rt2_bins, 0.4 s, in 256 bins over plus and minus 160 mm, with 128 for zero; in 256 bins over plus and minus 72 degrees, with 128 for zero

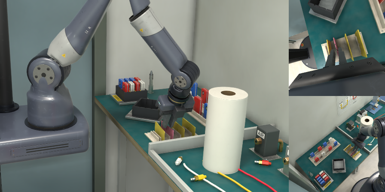R 427 -96 53, 1 46 -89, 100 -2 0, 13. Base. Camera -234 -1405 677, 38 86 -34, 92 -39 3

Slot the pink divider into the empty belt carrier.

0 128 131 118 128 128 128 225 128 128 128
